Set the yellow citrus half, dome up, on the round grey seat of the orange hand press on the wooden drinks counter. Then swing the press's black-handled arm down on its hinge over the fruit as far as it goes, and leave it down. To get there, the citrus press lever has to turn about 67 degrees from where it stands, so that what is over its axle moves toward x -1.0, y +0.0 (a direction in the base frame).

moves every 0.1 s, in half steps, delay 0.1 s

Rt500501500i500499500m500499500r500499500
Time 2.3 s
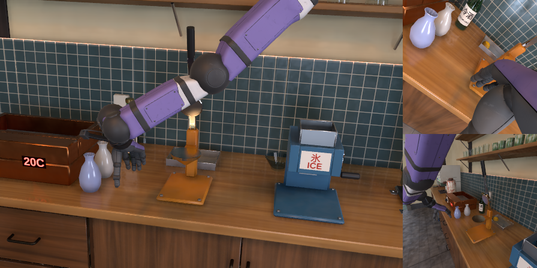C519 R448635543500600500518500598093t515490622i521603619m504605623r487605619l472601598e507552509

R494502513498496501500t500509500i500492502m500491500r500491500l500494503
R485504534498488504500t500512500i500490503m500488500r500488500l500492504
R477500564495482507500t500511500m500489500r500489500l500492504
R475490586494476510500t500504500i500494502m500495500r500497500
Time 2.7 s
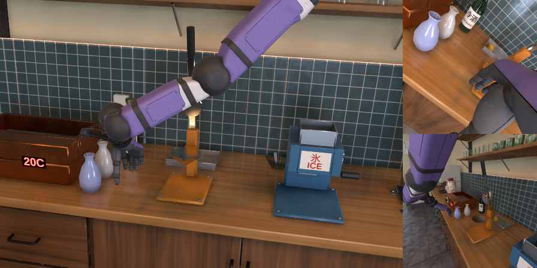C519 R445635550497600498510502599078t515501622i521594622m504594623r488594620l472594602e510556513

R482472602497476511500t500503500i500497501m500497500r500498500l500499500
R494458607501476513500t500505500i500499500l501499500
R505444605503480514500t501516500i500494501m500496500
R516436601505484513500t500503500i500497501m500499500
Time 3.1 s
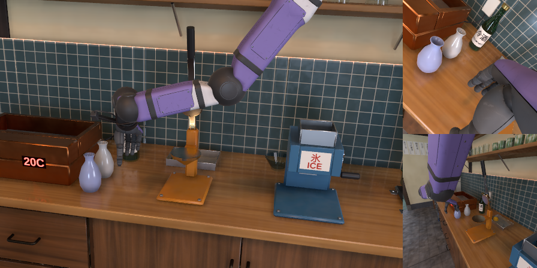C519 R443627571490599496494503600068t515508622i521590623m504591623r488592620l472592603e521565525

R520430595507486512500t500496500i500501500m500501500l500499501
R526428594510488510500l500500501
R530426589512488509500m500501500
R531424586512488509500
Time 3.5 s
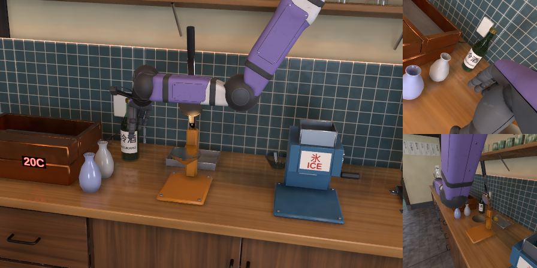C519 R448612591482598501484496599072t515505622i521591622m504591623r488592620l472592603e530569531

R532426581511490507500
R531430574511492507500
R525442560510492506500
R520458544508494502500
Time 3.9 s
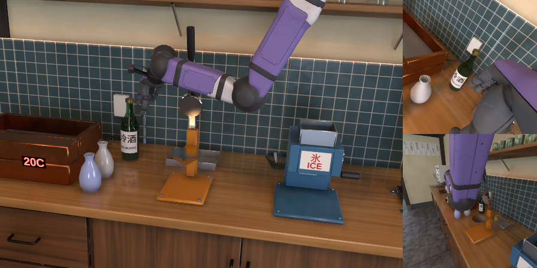C519 R455598607477597507478487597072t515504622i521591622m504591623r488592620l472592603e534570536

R509474525
R503490510503500501500
R500500500501500502500
hold
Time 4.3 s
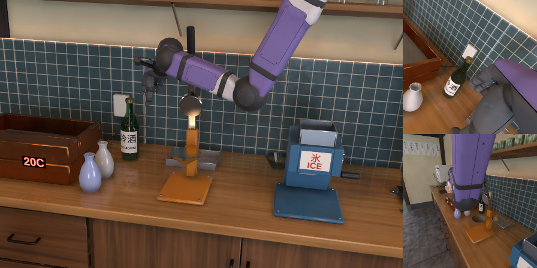C519 R456594610477597509476485596072t515504622i521591622m504591623r488592620l472592603e535570537

hold
hold
B500501499
B500504495
B500509489
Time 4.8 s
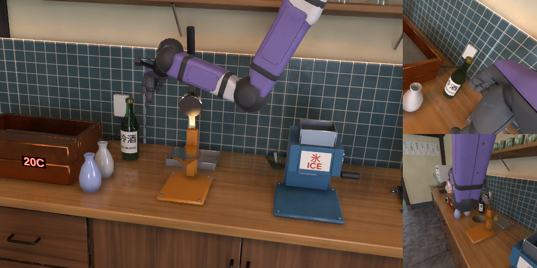C519 R456595610477597509477485596072t515504622i521591622m504591623r488592620l472592603e535571537

B500514483
B500518478
B499523473
B498528468
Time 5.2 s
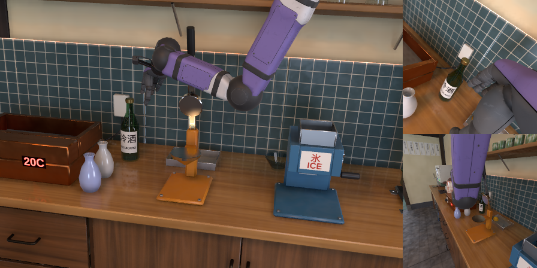C519 R454595618477597511483485597072t515504622i521591622m504591623r488592620l472592603e529571540

B498533463
B497537458
B495542453
R500500500 B493546449
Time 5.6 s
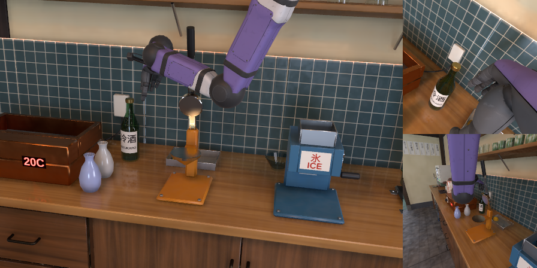C519 R451595633478597513495485599072t515504622i521591622m504591623r488592620l472592603e516571547

B491551446
B488554442
B484558439
B480561436
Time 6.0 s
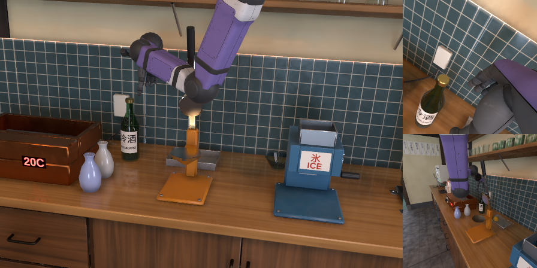C519 R447595651481597517511485598072t515504622i521591622m504591623r488592620l472592603e497571556

B477564433
B473565431
B468566429
R499500498 B464566428
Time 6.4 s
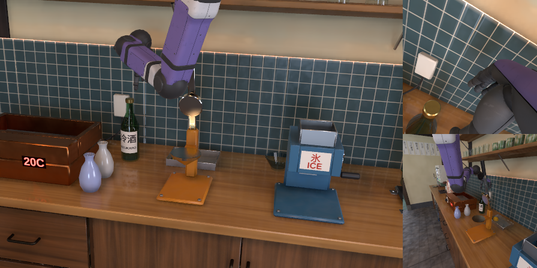C519 R444595669485597520530485594072t515504622i521591622m504591623r488592620l472592603e473571565

B460566427
B456564427
B452561427
B450558427
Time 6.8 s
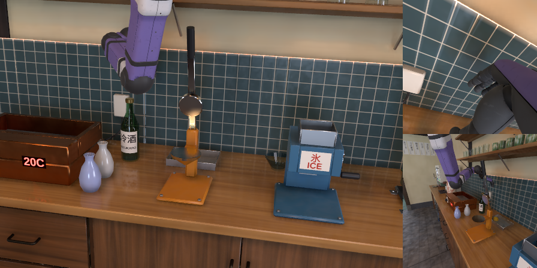C519 R441594683489597523549485586072t515504622i521591622m504591623r488592620l472592603e448571575

B448554428
B446550429
B446546430
B446542432
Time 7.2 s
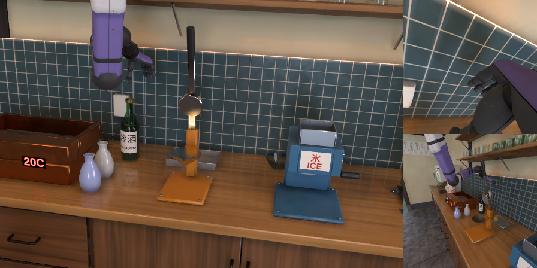C519 R440594689494597525566485574072t515504622i521591622m504591623r488592620l472592603e424571583

B447536435
B448531438
B450527442
B453523445
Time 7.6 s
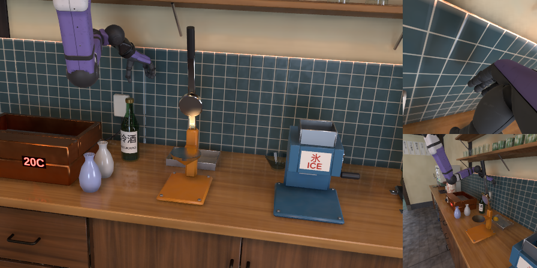C519 R440594690499597525578485560072t515504622i521591622m504591623r488592620l472592603e405571588

B457519449
B460516452
B464513457
B468510462
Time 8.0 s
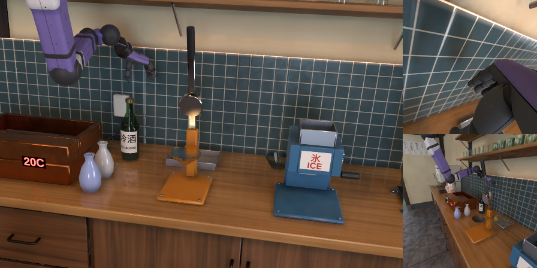C519 R441594687502597525586485549072t515504622i521591622m504591623r488592620l472592603e392571591

B473507467
B477506472
B482505477
B486503482
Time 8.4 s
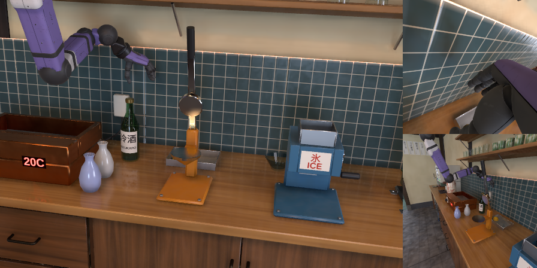C519 R442594684504597525590485541072t515504622i521591622m504591623r488592620l472592603e385571593

B490501488
B495501494
hold
hold
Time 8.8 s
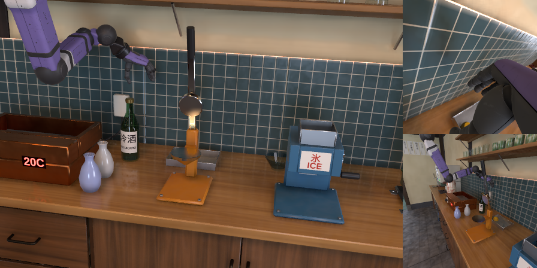C519 R442594683505597525591485539072t515504622i521591622m504591623r488592620l472592603e383571593

hold
hold
R515510498496496498500
R535522496494492497500
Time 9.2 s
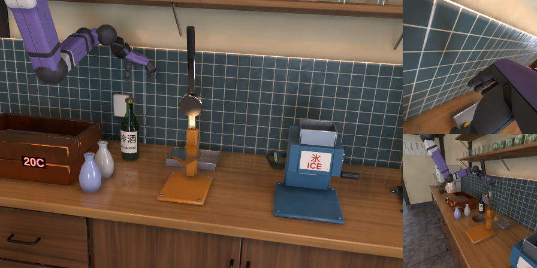C519 R443595683506597524590485540072t515504622i521591622m504591623r488592620l472592603e384571593

R557534495488488495500
R568544494485484495500
R573552491485480495500
R573560486484478496500
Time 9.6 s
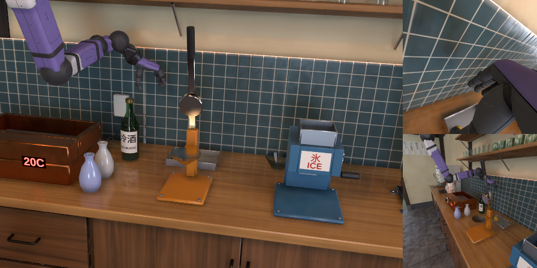C519 R456604681507599515585486551072t515504622i521591622m504591623r488592620l472592603e389571591

R572562484485478497500
R570562485487476498500
R567566480488474500500
R564566479491474500500
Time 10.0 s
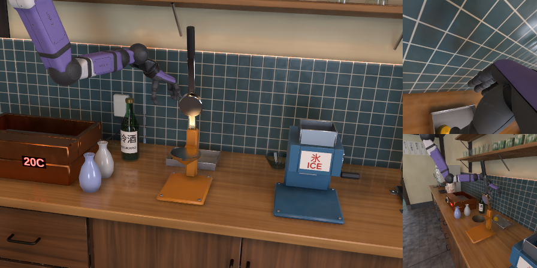C519 R471617678506600505574492566072t515504622i521591622m504591623r488592620l472592603e397570589

R560562480495476503500
R554556481496478505500
R541544483499482505500
R527530487500486504500
